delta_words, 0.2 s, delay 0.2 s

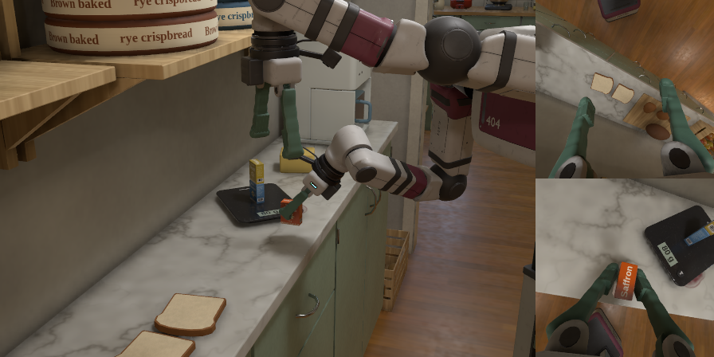R 39 544 1291, -60 76 24, 37 0 93, 21. L 6 264 887, 0 100 0, 41 0 -91, 100. Camera 1505, -1 34 94, 100 2 0

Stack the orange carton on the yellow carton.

R left 22 up 30 away 49 cw 10 close 3 L right 0
